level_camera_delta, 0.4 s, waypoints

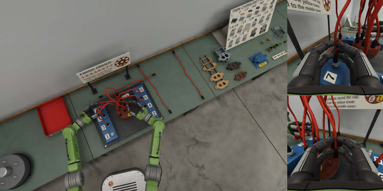R -70 1202 338, -80 14 58, 59 -2 81, 3, tips 18 -8 148, 18 11 148, -18 12 146, -18 -9 144. L -293 1220 332, 68 6 73, 73 2 -68, 2, tips 18 9 147, 18 -9 148, -18 -9 146, -18 12 146. Base. Camera 1354, 3 95 32, 100 -3 0

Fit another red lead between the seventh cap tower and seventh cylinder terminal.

R498502501496500498497t500540470i500448454m500452461r500544465 L500502501496500501498t500461471i500552453m500548458r500451460 B500500500
